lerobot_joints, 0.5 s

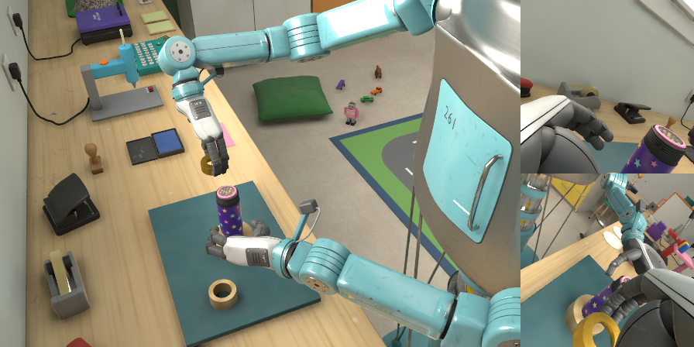R joints 60 39 -43 67 93 -95 -85, 506 -273 926, 0 0 -100, -24 97 0, 47, tips 15 16 124, 24 78 125, 6 78 125. L joints 18 3 -39 88 25 -24 60, 486 -111 880, 9 -92 -38, -100 -10 0, 60, tips 15 -9 125, 21 -85 126, 4 -85 125. Torso joints 331. Base. Camera 523 552 1536, -11 -77 -62, -98 18 -6
{"right_j1.pos": 59.8, "right_j2.pos": 39.1, "right_j3.pos": -43.1, "right_j4.pos": 67.0, "right_j5.pos": 93.3, "right_j6.pos": -95.5, "right_j7.pos": -85.4, "right_grip.pos": 49, "right_thumb_x.pos": 15.2, "right_thumb_y.pos": 15.8, "right_thumb_z.pos": 124.1, "right_index_x.pos": 23.7, "right_index_y.pos": 77.6, "right_index_z.pos": 125.1, "right_middle_x.pos": 5.9, "right_middle_y.pos": 78.1, "right_middle_z.pos": 125.0, "left_j1.pos": 18.2, "left_j2.pos": 2.5, "left_j3.pos": -38.9, "left_j4.pos": 87.8, "left_j5.pos": 24.7, "left_j6.pos": -23.9, "left_j7.pos": 60.2, "left_grip.pos": 63, "left_thumb_x.pos": 15.1, "left_thumb_y.pos": -9.5, "left_thumb_z.pos": 124.6, "left_index_x.pos": 21.1, "left_index_y.pos": -84.6, "left_index_z.pos": 125.7, "left_middle_x.pos": 4.2, "left_middle_y.pos": -84.9, "left_middle_z.pos": 125.3, "t1.pos": 331.4, "forward.pos": 0.0, "left.pos": 0.0, "turn_left.pos": 0.0}

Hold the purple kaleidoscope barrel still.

{"right_j1.pos": 69.3, "right_j2.pos": 32.7, "right_j3.pos": -51.1, "right_j4.pos": 60.3, "right_j5.pos": 95.6, "right_j6.pos": -107.1, "right_j7.pos": -100.3, "right_grip.pos": 33, "right_thumb_x.pos": 16.3, "right_thumb_y.pos": 34.9, "right_thumb_z.pos": 120.8, "right_index_x.pos": 22.6, "right_index_y.pos": 67.5, "right_index_z.pos": 123.5, "right_middle_x.pos": 5.6, "right_middle_y.pos": 67.8, "right_middle_z.pos": 122.2, "left_j1.pos": 18.2, "left_j2.pos": 2.5, "left_j3.pos": -38.9, "left_j4.pos": 87.9, "left_j5.pos": 24.7, "left_j6.pos": -24.0, "left_j7.pos": 60.2, "left_grip.pos": 63, "left_thumb_x.pos": 15.3, "left_thumb_y.pos": -9.1, "left_thumb_z.pos": 124.6, "left_index_x.pos": 21.1, "left_index_y.pos": -84.8, "left_index_z.pos": 125.7, "left_middle_x.pos": 4.1, "left_middle_y.pos": -84.7, "left_middle_z.pos": 125.3, "t1.pos": 331.1, "forward.pos": -0.1, "left.pos": 0.2, "turn_left.pos": 0.0}
